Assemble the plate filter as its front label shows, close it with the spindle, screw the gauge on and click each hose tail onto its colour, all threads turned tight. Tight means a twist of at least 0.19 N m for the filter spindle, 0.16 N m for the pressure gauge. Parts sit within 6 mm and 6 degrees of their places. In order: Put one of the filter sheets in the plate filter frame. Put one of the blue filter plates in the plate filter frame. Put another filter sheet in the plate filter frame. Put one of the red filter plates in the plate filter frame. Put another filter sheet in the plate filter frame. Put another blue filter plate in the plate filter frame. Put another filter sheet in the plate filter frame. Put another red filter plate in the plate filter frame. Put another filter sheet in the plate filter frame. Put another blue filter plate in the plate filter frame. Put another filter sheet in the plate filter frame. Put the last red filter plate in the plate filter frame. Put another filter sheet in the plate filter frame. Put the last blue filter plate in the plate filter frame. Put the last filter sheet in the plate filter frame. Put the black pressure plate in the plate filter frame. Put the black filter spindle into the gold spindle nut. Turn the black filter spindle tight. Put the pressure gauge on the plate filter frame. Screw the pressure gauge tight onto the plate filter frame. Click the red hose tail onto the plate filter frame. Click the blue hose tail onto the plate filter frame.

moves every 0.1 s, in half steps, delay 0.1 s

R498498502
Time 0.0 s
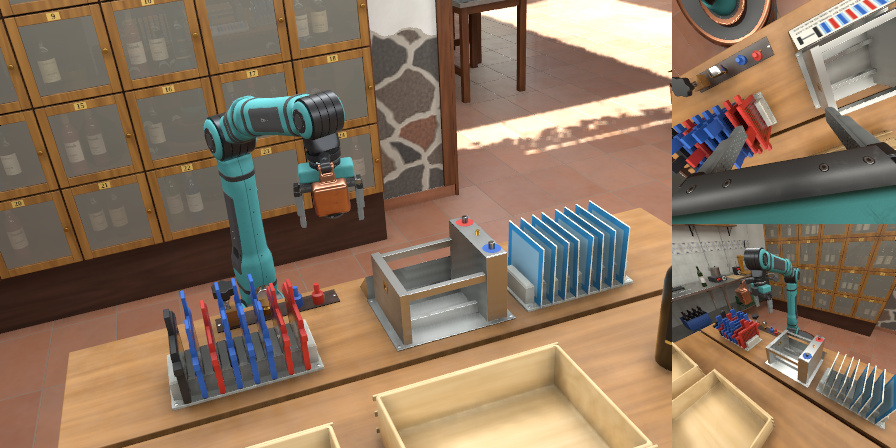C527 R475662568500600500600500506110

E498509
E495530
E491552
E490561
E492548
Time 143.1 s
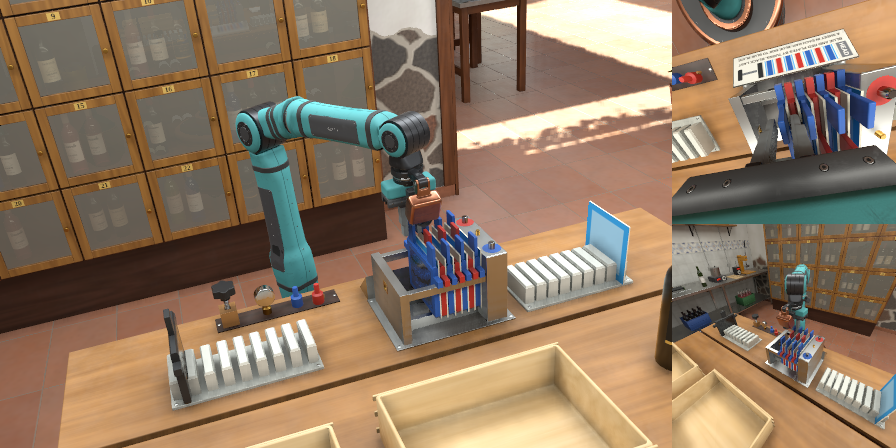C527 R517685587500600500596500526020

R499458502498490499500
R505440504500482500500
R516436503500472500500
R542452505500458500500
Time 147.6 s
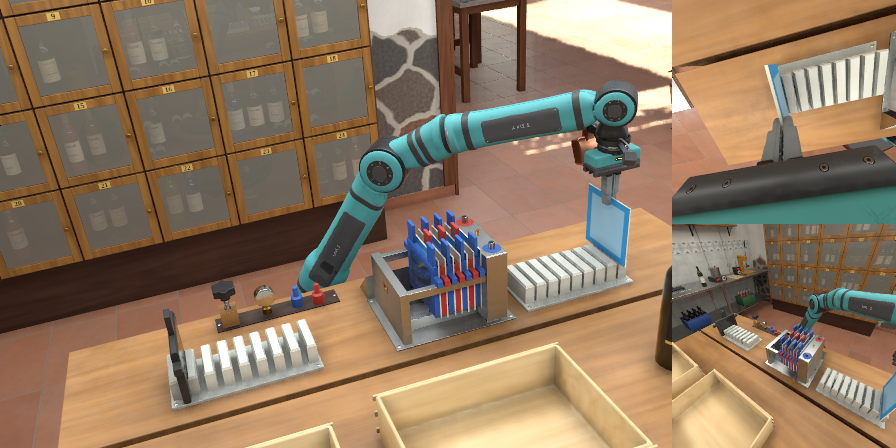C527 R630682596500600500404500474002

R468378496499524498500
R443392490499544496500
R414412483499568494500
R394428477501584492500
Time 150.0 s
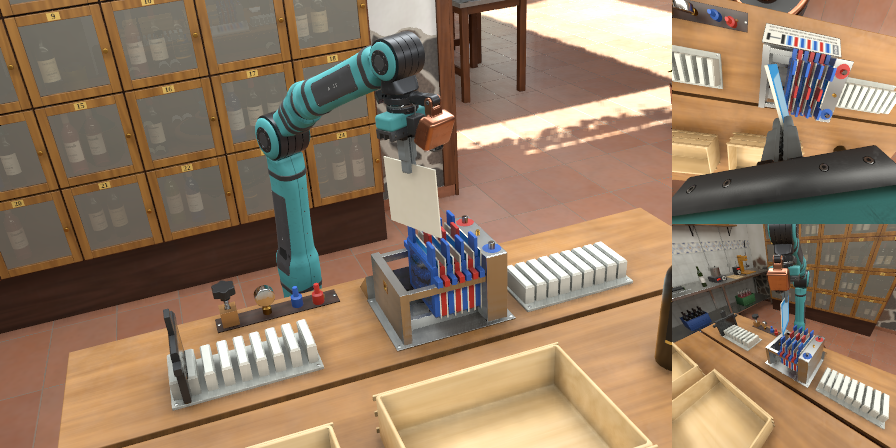C527 R515640571503600496582500557002

R457540494501542506500
R490564502501530507500
R518586510500522509500
R529592513501518509500
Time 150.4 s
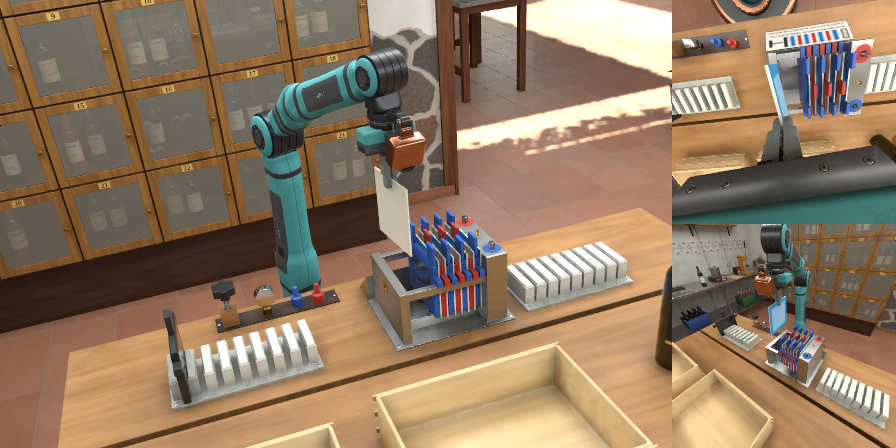C527 R508648569499600497594502535002

R528580510502514507500
R522558509501510504500
R511530505
R503510505500502500500
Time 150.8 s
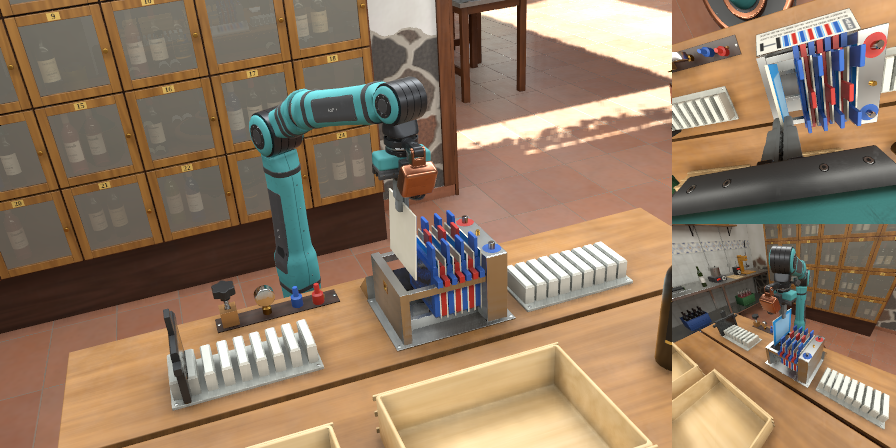C527 R513662571494600498596506527002

hold
hold
hold
R503514503
R506532502
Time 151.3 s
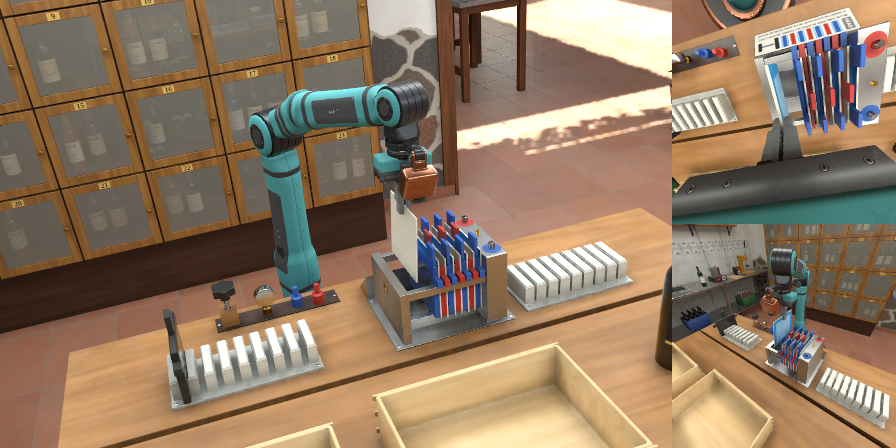C527 R513663571494600498596506526002

R506552502
R503564503
R501580504
R499590504
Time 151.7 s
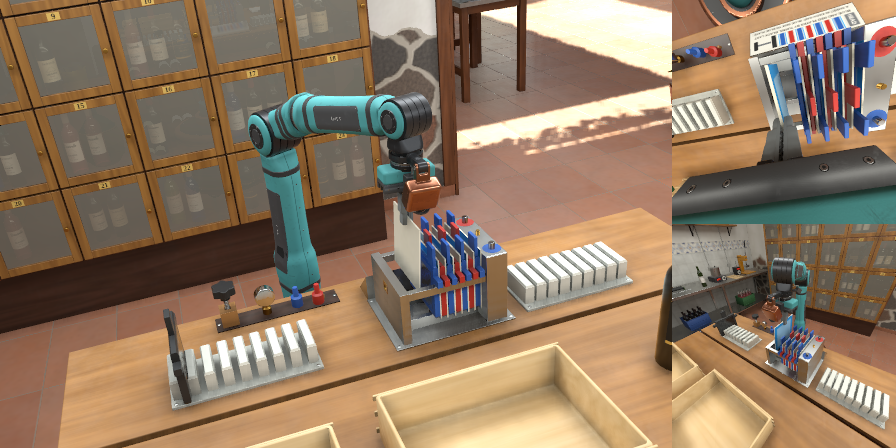C527 R514671571494600499596506527002

R498582501
R498566501
R498544501
R498530501
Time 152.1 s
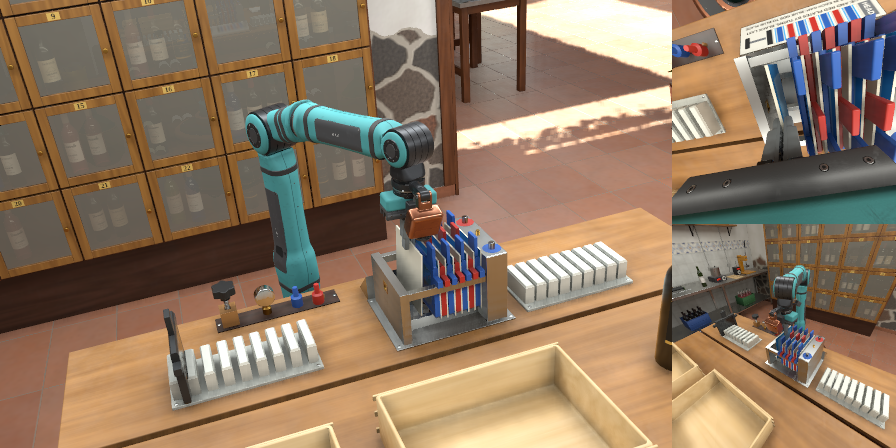C527 R514685571494600499596506527002

R498516501
hold
hold
hold
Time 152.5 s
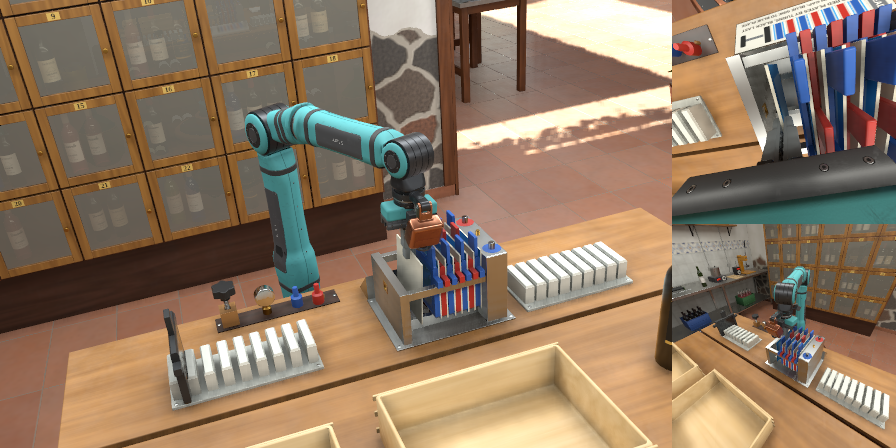C527 R514690571494600499596506527002

hold
hold
R499498502500500500522
hold
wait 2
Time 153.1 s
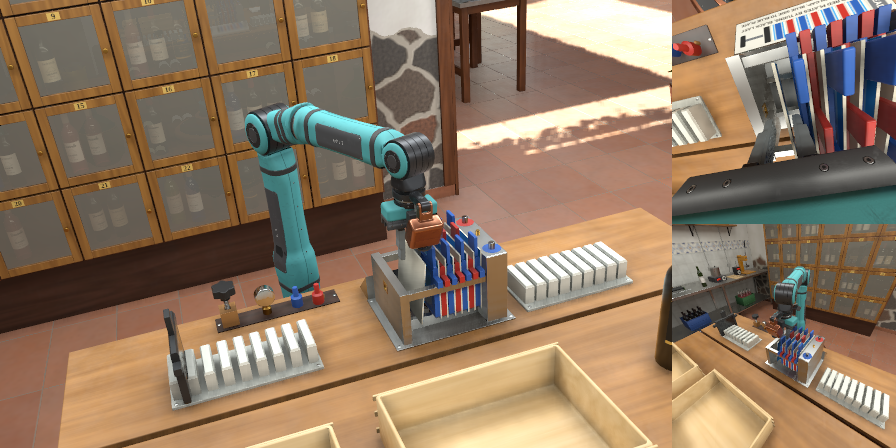C527 R514691571494600499596506527024

R498486501
R499466502
R499444502
R496430501
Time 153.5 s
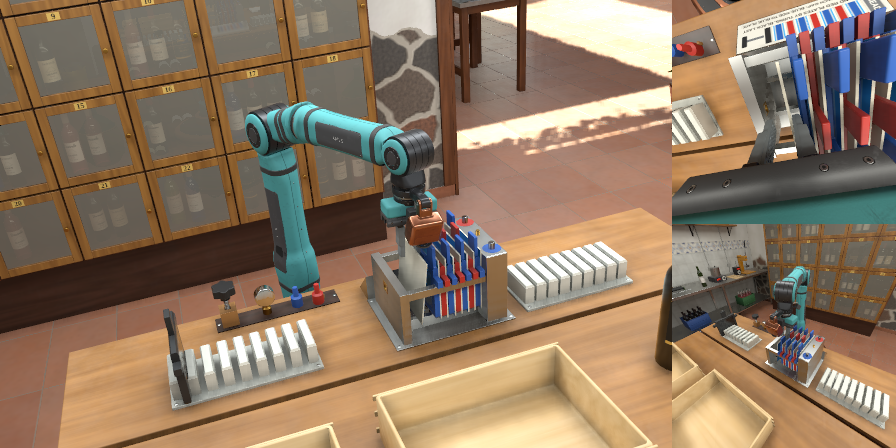C527 R514687571494600499596506526024

R478434496
R452452487
R421472478
R394486469501500498500
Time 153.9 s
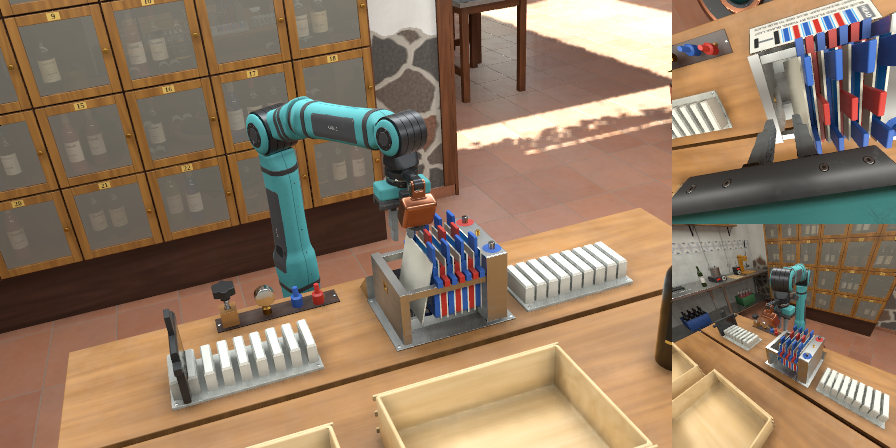C527 R510677569494600499596506527024

R379492465
R372492461
R370494460500500500500
R370494460
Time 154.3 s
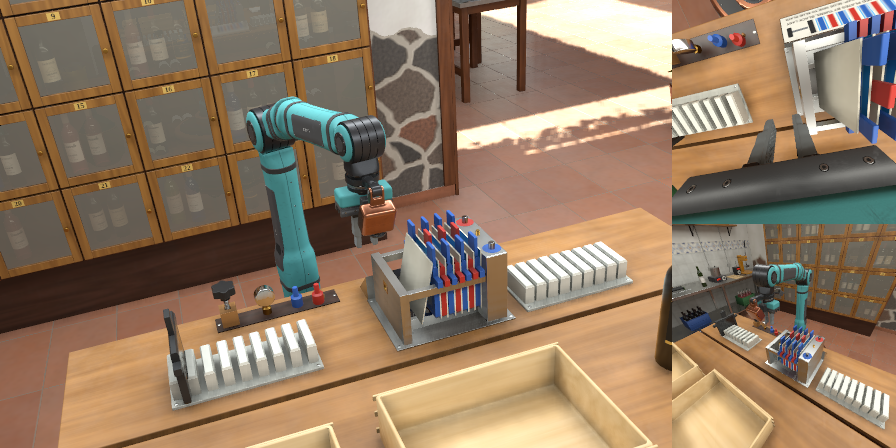C527 R489676563496600499596504527024

R370494460500500500500
R370494460
R370494460500500500500
R370494460500500500500
